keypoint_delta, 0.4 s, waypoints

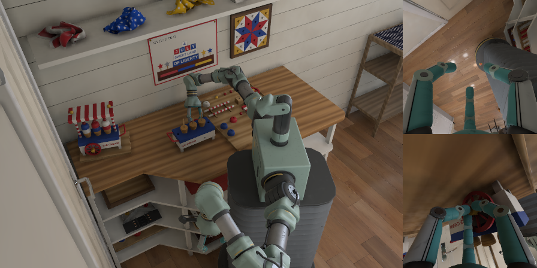R -105 1350 1538, 1 76 -65, 59 -53 -60, 9, tips 0 -8 142, 14 4 145, -14 3 145. L -16 1116 666, 0 100 0, -45 0 89, 60, tips 0 38 147, 33 -18 146, -33 -19 147. Base. Camera 1395, -3 68 73, 100 4 0

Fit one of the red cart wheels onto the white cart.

R502500496498502502504497497t500497500i502501500m498501500 L500500500498500504502500496t500500499i500500500m500501500 B500500500
